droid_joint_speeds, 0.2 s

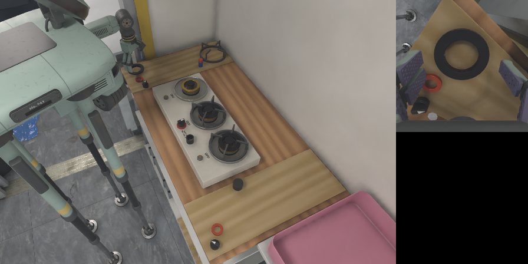R joints -105 91 81 122 85 97 52, 516 282 853, 0 0 -100, 94 35 0, 101. Torso joints 621. Base. Camera -59 -781 1763, 43 44 -79, 71 -70 -1

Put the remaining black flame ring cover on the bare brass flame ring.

[-0.01, -0.05, 0.09, 0.01, 0.08, -0.05, 0.00, 0.16, -0.001, 0.000, 0.000, 0.00]
